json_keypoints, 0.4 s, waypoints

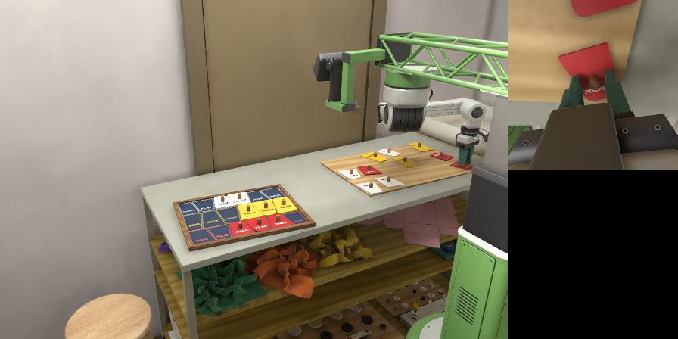R 463 -496 31, 0 0 -100, 20 -98 0, 33. Base. Camera -736 1030 762, 84 -38 -39, -42 -91 -3
{"arm": {"points": [463.8, -496.2, 151.2, 458.3, -470.2, 31.2, 468.7, -522.2, 31.2]}, "base": [0.0, 0.0, 0.000]}

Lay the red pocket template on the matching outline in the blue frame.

{"arm": {"points": [464.1, -496.4, 146.9, 462.0, -486.7, 26.9, 465.9, -506.3, 26.9]}, "base": [0.2, -0.1, 0.000]}
